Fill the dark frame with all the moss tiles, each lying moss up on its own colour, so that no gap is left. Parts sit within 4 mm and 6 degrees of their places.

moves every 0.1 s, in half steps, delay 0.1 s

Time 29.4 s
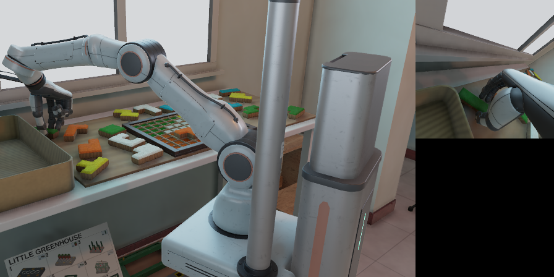C522 R370632589501600499523500597034t522538677i534593678m509595678r486557594l470555584e461555515

R502504499t500500499i500499499m500494499
Rt500507498i499496499m500497499
Rt501515496i499492497m499495497r500501496l500501497
Rt502523494i498489497m499492496r500500496l501500496
R502494499r500500496l501501496
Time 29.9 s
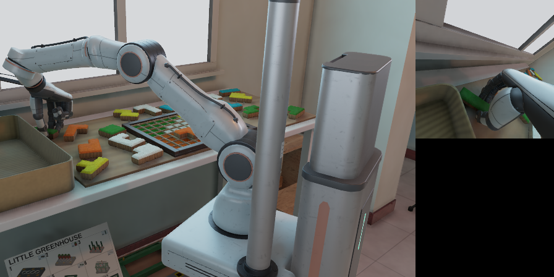C522 R370633589500600500523500597029t521540677i534590678m509590678r486557593l470556584e461555515

R503482501r500500496l501501496
R503458501i499489497r500500496
R503432501r500501496l500501497
R502432499r500501496l500501497
R502454499
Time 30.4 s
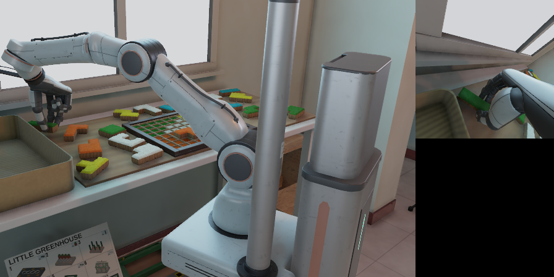C522 R370625589500600500523500597028t521541677i534590678m509590677r486557586l470557578e462554515

R502478499r500501496l500501497
hold
hold
Rr499502498l500501498
hold
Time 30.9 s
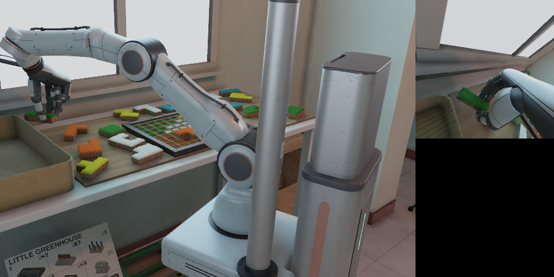C522 R370619589500600499523500597028t521541677i534590678m509590677r486559580l469559573e462553514

hold
R504498500
hold
R503496501
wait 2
R518488502500504500500
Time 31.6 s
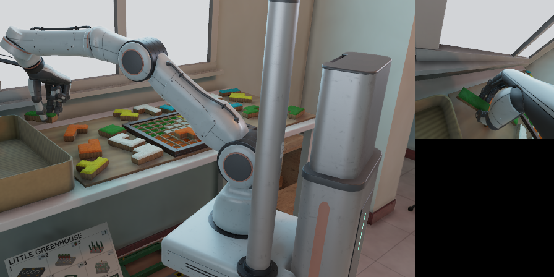C522 R370619589500600499523500597028t521541677i534590678m509590677r486560580l469560572e462553515

R534480506500508500500
R556482510500512500500
R572494513500514500500
R588498515500518500500
R601496516500522500500
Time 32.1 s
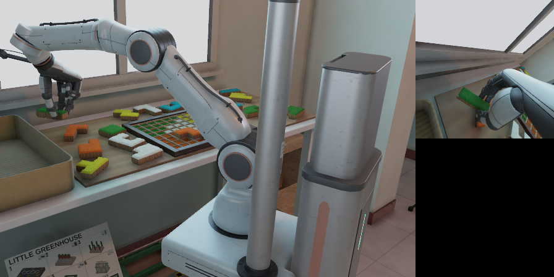C522 R381616591500600500531500595028t521541677i534590678m509590677r486560580l469560572e469545514

R603496516499522498500
R605498517499522498500
R603500518499522498500
R605498517501524497500
R603498518501524497500
